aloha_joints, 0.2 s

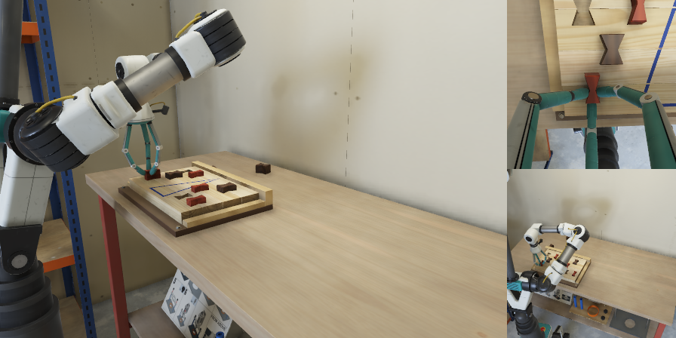R joints 136 29 -104 122 -65 80 38, 378 -21 922, 4 -4 -100, -65 -76 0, 12, tips 0 -10 199, 12 7 200, -11 7 199. Torso joints 198. Base. Camera -182 -1017 1215, 69 68 -26, 70 -71 -2
[2.377, 0.500, -1.820, 2.123, -1.138, 1.397, 0.655, 0.07, 0.000, -0.010, 0.199, 0.012, 0.007, 0.200, -0.011, 0.007, 0.199, 0.198, 0.000, 0.000, 0.000]

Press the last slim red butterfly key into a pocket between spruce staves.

[2.370, 0.498, -1.824, 2.125, -1.146, 1.392, 0.659, 0.00, 0.000, 0.001, 0.195, -0.003, -0.005, 0.193, 0.000, 0.000, 0.195, 0.198, 0.000, 0.000, 0.000]
